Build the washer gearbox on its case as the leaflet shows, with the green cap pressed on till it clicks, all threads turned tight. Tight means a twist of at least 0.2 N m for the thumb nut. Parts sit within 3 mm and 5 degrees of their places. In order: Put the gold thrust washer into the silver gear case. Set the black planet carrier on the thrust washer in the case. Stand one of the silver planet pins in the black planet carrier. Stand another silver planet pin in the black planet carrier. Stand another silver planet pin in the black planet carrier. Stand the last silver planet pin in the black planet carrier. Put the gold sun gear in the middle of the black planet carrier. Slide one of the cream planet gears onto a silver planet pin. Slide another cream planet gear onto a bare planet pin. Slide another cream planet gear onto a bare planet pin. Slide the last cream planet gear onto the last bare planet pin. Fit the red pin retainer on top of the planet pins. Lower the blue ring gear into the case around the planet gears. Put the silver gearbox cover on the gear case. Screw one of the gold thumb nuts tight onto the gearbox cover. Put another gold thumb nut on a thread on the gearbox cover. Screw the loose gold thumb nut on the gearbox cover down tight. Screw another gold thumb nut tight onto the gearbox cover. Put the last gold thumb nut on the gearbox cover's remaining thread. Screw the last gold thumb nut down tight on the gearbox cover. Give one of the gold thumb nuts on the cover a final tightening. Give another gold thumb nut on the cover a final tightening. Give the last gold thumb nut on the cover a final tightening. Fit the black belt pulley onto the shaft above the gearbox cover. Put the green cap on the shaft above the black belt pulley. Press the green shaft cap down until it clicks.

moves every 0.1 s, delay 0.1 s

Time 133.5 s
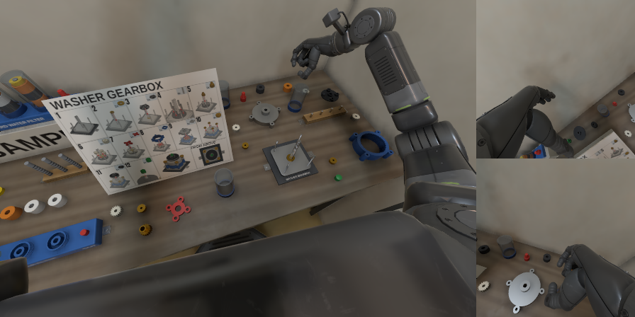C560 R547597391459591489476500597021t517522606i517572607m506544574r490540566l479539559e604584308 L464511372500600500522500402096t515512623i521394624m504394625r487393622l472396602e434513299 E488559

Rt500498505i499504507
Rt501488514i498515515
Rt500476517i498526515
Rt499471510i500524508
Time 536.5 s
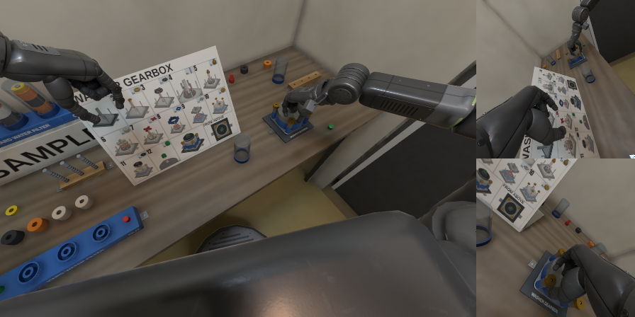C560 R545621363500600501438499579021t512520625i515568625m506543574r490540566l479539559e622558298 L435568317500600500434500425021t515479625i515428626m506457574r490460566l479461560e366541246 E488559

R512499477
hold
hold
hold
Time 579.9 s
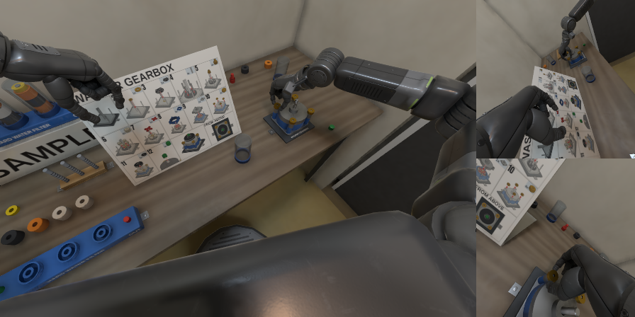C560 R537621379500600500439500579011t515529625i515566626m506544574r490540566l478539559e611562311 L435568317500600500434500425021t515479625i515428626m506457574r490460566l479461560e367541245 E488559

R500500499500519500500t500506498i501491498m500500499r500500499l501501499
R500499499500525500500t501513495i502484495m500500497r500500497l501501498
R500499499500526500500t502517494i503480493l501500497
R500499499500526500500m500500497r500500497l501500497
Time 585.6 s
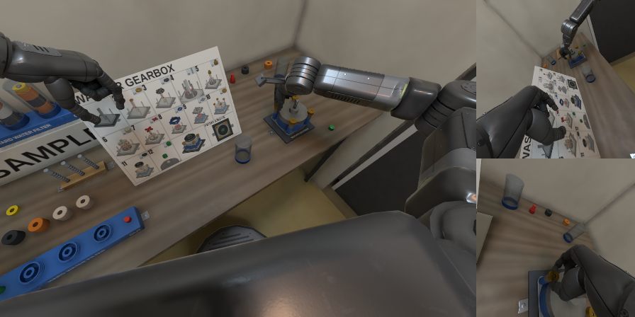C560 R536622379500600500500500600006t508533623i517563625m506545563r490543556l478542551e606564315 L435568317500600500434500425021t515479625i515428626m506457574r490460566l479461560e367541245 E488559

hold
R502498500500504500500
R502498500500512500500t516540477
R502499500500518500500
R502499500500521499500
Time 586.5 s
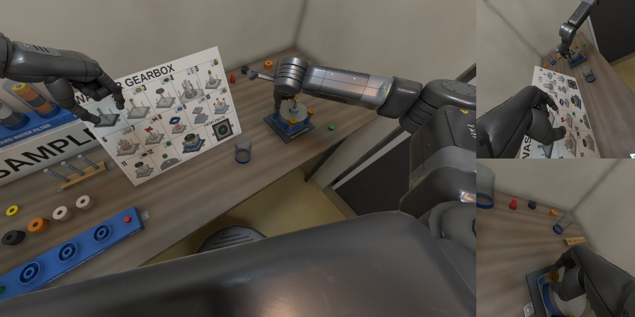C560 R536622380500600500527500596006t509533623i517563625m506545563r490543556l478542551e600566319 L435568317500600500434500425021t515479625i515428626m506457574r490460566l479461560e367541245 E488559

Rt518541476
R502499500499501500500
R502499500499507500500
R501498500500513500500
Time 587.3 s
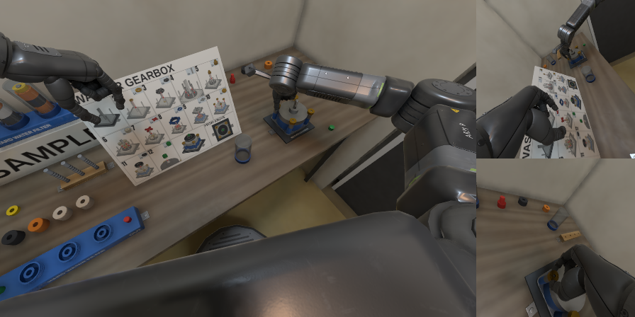C560 R536622380500600500539500592006t511532623i517563625m506545563r490543556l478542551e598567320 L435568317500600500434500425021t515479625i515428626m506457574r490460566l479461560e367541246 E488559

Rt511523491i502478491
R502499499t499500500i500499500
Rt500499500i501501500
Rt501500500i501502500
Rt501500500i500502500
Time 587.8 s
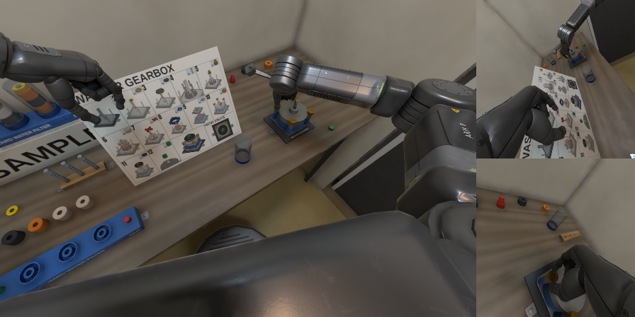C560 R537622380500600500539500592010t509530624i517564625m506545563r490543556l478542551e598567320 L435568317500600500434500425021t515479625i515428626m506457574r490460566l479461560e367541245 E488559

R501497499t501499499i500502500
R500489499t503489500i500510501m500499504r500500503l501498502
R500478499t504489500i499512500m500498507r500499504l501497503
R500466499501498501500t503492501i499507500m500498507r500498507l500498505e506483500
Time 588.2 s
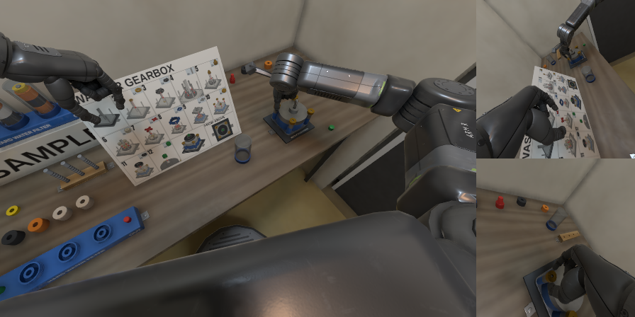C560 R537620380500600500540500592020t512523624i517572625m506544565r490542558l479540552e597567320 L435568317500600500434500425021t515479625i515428626m506457574r490460566l479461560e367541245 E488559

R501457498501496503500t502498501i499501500m500500506
R502452496503491508500i499497500m500501504r500501503l501500503
R502453494504485512500m500501503r500500502l501500502
R504457493504480516500i500499500r500500502
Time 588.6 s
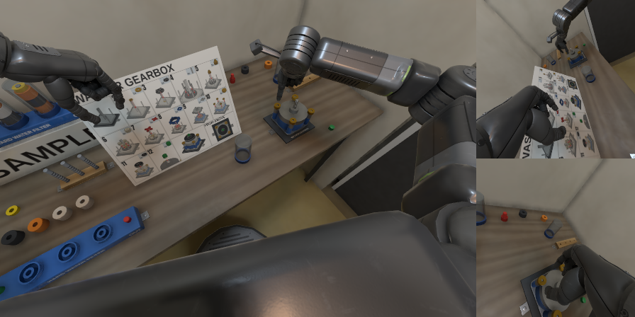C560 R537604379494600502532500595025t515519625i515575625m506543573r490541563l479539557e601560319 L435568317500600500434500425021t515479625i515428626m506457574r490460566l479461560e367541245 E488559

R504462493503478518500l500500502
R504466493502478519500r500499501
R503468493502478520500r500499501
R502468494500478520500
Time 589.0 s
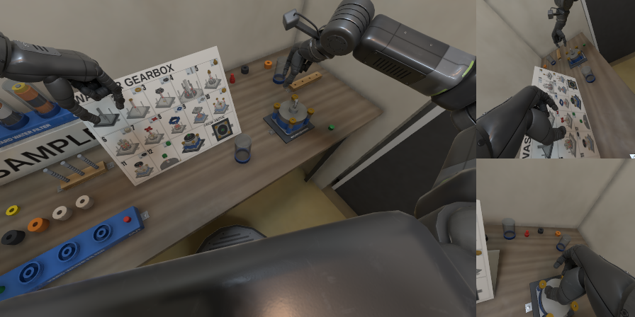C560 R537590377471596500504501600025t515519625i515574625m506544574r490540566l479539559e614557309 L435568317500600500434500425021t515479625i515428626m506457574r490460566l479461560e367541246 E488559

R502468495499477520500
R502469496497478519500
R502471496496479518500
R501476497496483515500
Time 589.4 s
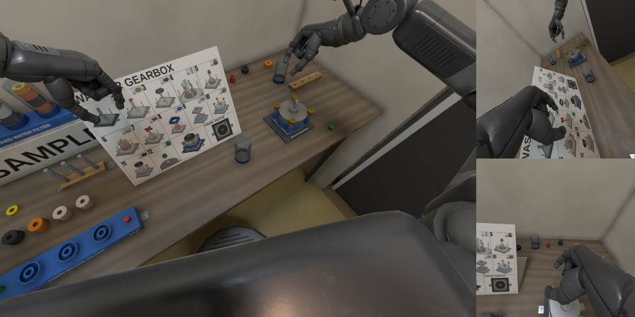C560 R537578374450585487476501597025t515519625i515574625m506544574r490540566l479539559e620556302 L435568317500600500434500425021t515479625i515428626m506457574r490460566l479461560e367541246 E488559

R500482497497487511500
R500490498498492506500
hold
hold
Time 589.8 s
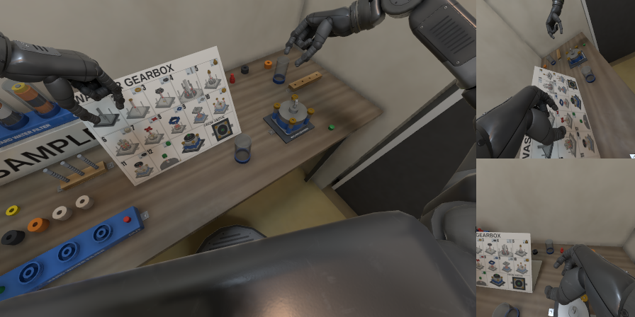C560 R537572373442578476461500592025t515519625i515574625m506544574r490540566l479539559e619557302 L435568317500600500434500425021t515479625i515428626m506457574r490460566l479461560e367541245 E488559

R499499498
hold
hold
B501497504
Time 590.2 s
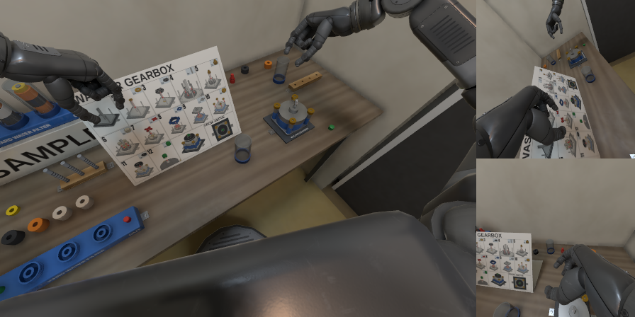C560 R537572373442578475461500592025t515519625i515574625m506544574r490540566l479539559e619557303 L435568317500600500434500425021t515479625i515428626m506457574r490460566l479461560e367541245 E488559

B505488516
B510474533
B516462550
B520453562
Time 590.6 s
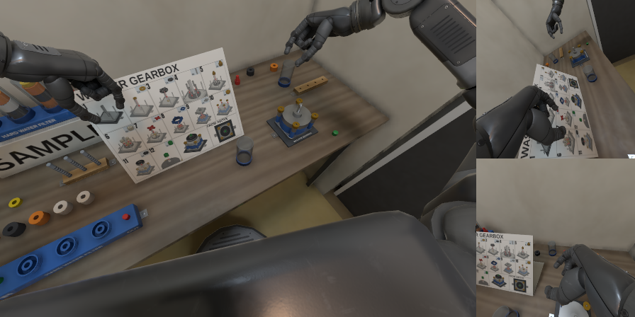C560 R538571373443578475461500592025t515519625i515574625m506544574r490540566l479539559e621557301 L435568318501600501434501424021t515479625i515428626m506457574r490460566l479461560e367541248 E488559

B523448568
R500501503500500500500 B523448569
B522451565
B518459555
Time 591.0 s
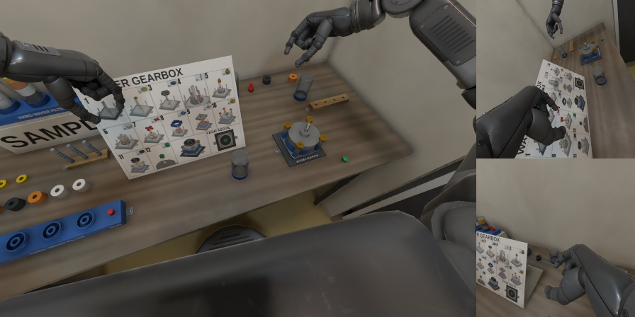C560 R537572373442577475461500592025t515519625i515574625m506544574r490540566l479539559e617557298 L435568317500600500434500425021t515479625i515428626m506457574r490460566l479461560e363541247 E488559

B513470540
B507484522
B503492511
B500488515
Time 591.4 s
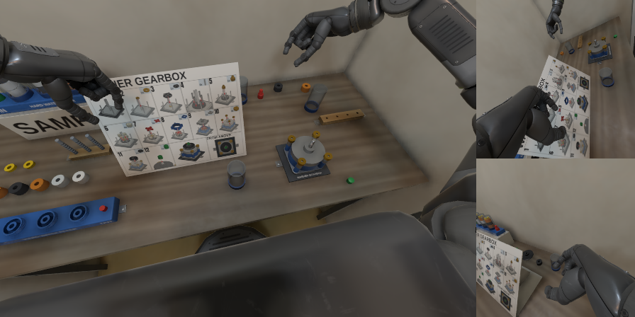C560 R536572373442577475461500592025t515519625i515574625m506544574r490540566l479539559e618557301 L434568317500600500434500425021t515479625i515428626m506457574r490460566l479461560e365541244 E488559

B500475530
R505500500 B501461547
B503450558
B503444565
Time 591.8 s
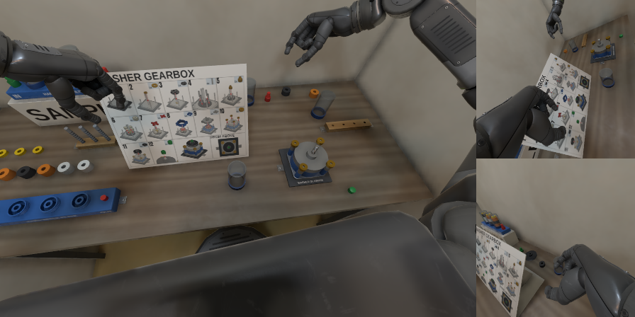C560 R538571373443578475461500592025t515519625i515574625m506544574r490540566l479539559e622557303 L436568318501600501434501425021t515479625i515428626m506457574r490460566l479461560e370541247 E488559

B504442568
B503447564
B503455555
B502465543
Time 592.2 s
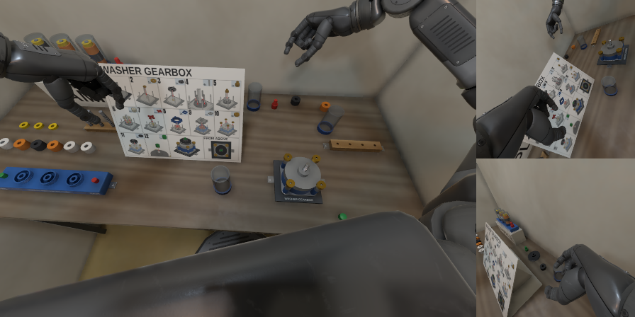C560 R537572373442577475461500592025t515519625i515574625m506544574r490540566l479539559e617557300 L434568317500600500434500425021t515479625i515428626m506457574r490460566l479461560e363541248 E488559

B501477528
hold
hold
hold
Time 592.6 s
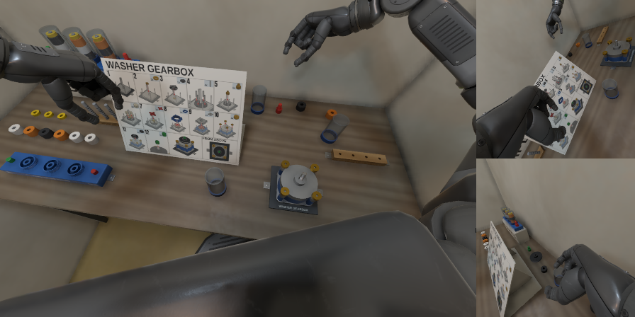C560 R536572373442577475461500592025t515519625i515574625m506544574r490540566l479539559e618557302 L434568317500600500434500425021t515479625i515428626m506457574r490460566l479461560e365541244 E488559

hold
hold
hold
hold
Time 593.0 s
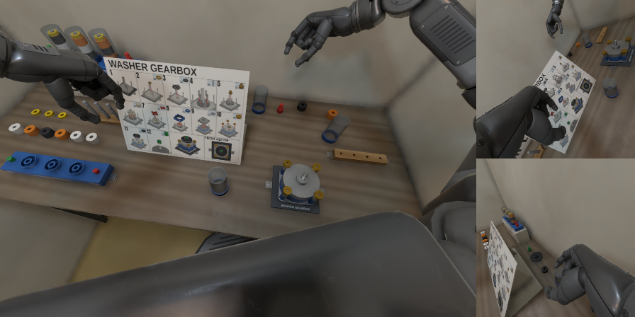C560 R537571373442578475461500592025t515519625i515574625m506544574r490540566l479539559e620557302 L435568317500600500434500425021t515479625i515428626m506457574r490460566l479461560e367541246 E488559

hold
hold
hold
R499502499e499506501 L499502499e500507502
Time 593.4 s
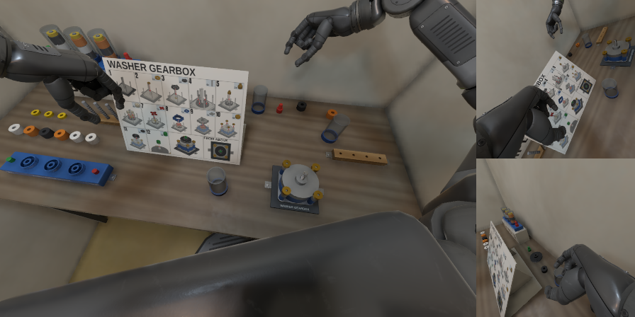C560 R537572373442578475461500592025t515519625i515574625m506544574r490540566l479539559e619557302 L435568317500600500434500425021t515479625i515428626m506457574r490460566l479461560e367541246 E488559

R500508500e498518503 L500508500e500520506
R500518500e497531504 L500517500e500534509
R500526500e496539505 L500525500499500500500e499542511
R499530500499500500500e497542504 L500530500e499545510
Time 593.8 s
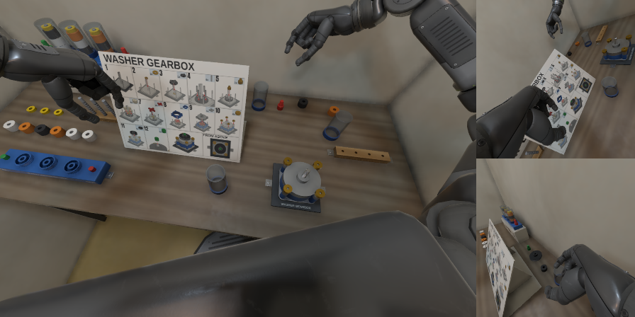C561 R537572372442578475461500592025t515519625i515574625m506544574r490540566l479539559e619558302 L435568316500600500434500425021t515479625i515428626m506457574r490460566l479461560e367543246 E488559

R499530500e497540504 L500530500e499543509
R500525500e498535504 L500526500e499538508
R500522499e499532504 L499522500e499534508
R500523499e499533504 L500523499e499535509
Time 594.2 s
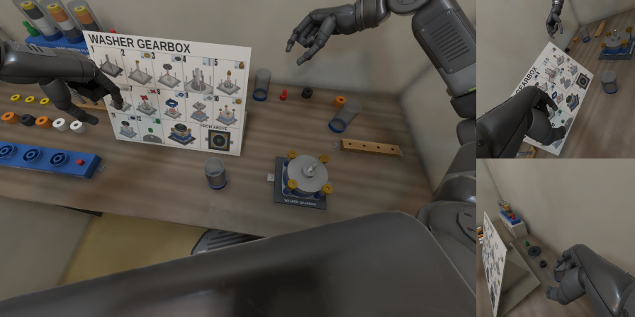C562 R538573369442577475461501592025t515519625i515574625m506544574r490540566l479539559e619564299 L436570313500600500434500425021t515479625i515428626m506457574r490460566l479461560e367550246 E488559

R500524499e499535505 L500524499e499538509
R500522499e498536505 L500523499e500538511
R500517499e498534506 L500518498e500536512
R500509498501500500500e497528506 L500510498e501530513
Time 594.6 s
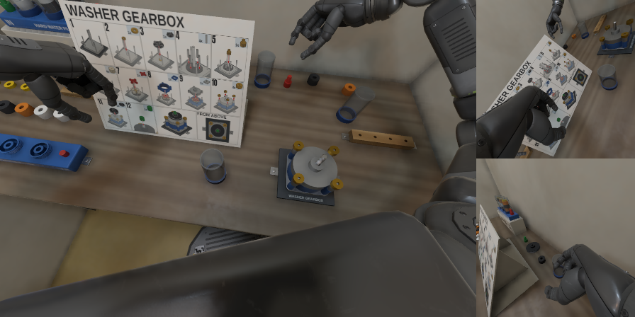C565 R539572364442578475461501592025t515519625i515574625m506544574r490540566l479539559e620566296 L437568308500600500434500425021t515479625i515428626m506457574r490460566l479461560e368553244 E488559

Re497517504 L500502498501500500500e501518510
R500497498
R500498498
hold
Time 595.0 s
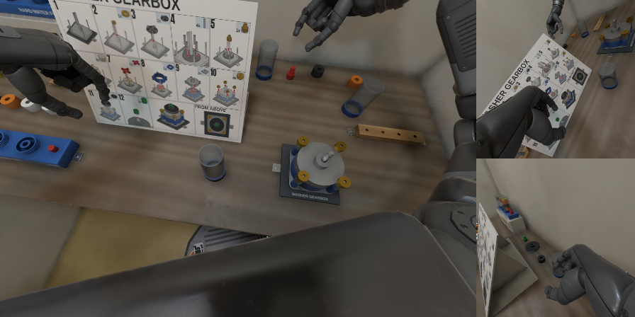C566 R540568361442578475461500592025t515519625i515574625m506544574r490540566l479539559e619569295 L438565305500600501434501425021t515479625i515428626m506457574r490460566l479461560e369556245 E488559

hold
hold
Re504492498
Re508483495
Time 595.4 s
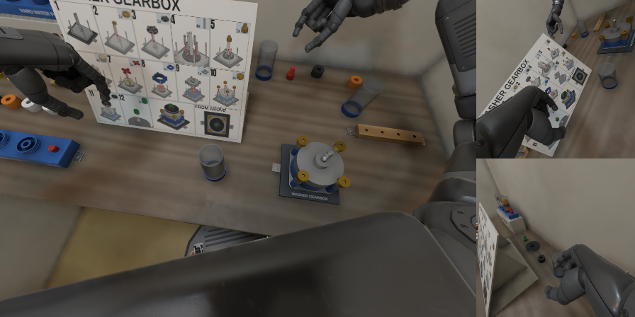C566 R540569361442578475461500592025t515519625i515574625m506544574r490540566l479539559e619569295 L438565305500600501434501425021t515479625i515428626m506457574r490460566l479461560e369556246 E488559

Re510477494
Re509478494
Re507480495
Re506481495
